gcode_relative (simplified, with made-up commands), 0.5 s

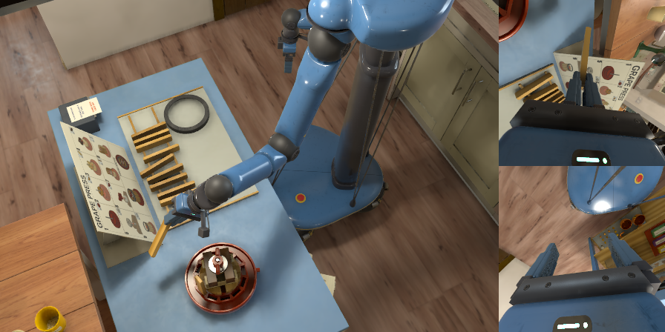R 176 -215 789, 0 0 -100, 0 100 0, 94. L 502 614 1003, 67 11 -74, 72 13 68, 10. Base. Camera 206 1213 2355, 5 -51 -86, -100 -7 -2

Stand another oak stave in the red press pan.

T2 G91 G1 X-49.8 Y120.1 Z-1.8 A-28.5 B6.0 C21.5 S0.2
